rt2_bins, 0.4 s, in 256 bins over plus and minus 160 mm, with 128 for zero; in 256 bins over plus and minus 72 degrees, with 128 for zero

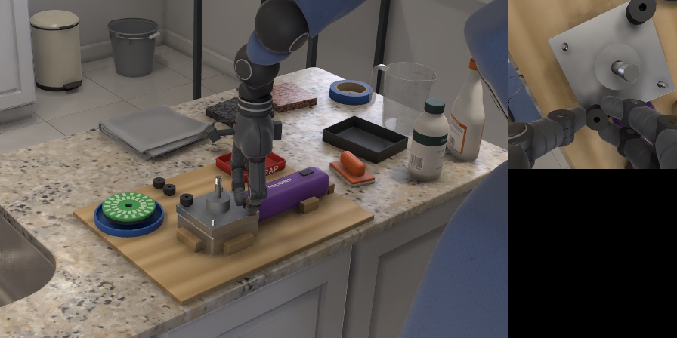R 616 -21 1008, 0 0 -100, 87 -49 0, 12, tips 0 -16 176, 15 18 178, -15 18 178. Base. Camera -369 880 1784, 65 -60 -47, -66 -75 4

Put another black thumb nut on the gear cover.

0 130 129 128 128 128 52 255 128 128 128 128 128 128 128 128 128 128 128 128
